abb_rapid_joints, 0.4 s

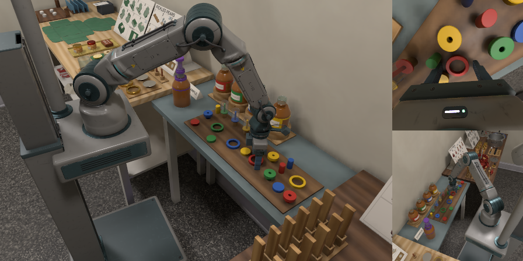R joints 35 56 11 98 -19 28 18, 533 -237 21, 1 0 -100, -49 -87 0, 74. Torso joints 552. Base. Camera -25 -903 816, 34 72 -61, 90 -44 -2
MoveAbsJ [34.7,55.8,10.8,97.6,-18.8,28.1,17.7], vmax, fine, tool0;
g_MoveTo 74.0;
Set_torso [552.3];
Set_base [0.0,0.0,0.0];

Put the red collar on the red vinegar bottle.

MoveAbsJ [34.7,55.8,10.8,97.5,-18.7,28.1,17.6], vmax, fine, tool0;
g_MoveTo 44.7;
Set_base [0.1,0.0,0.0];
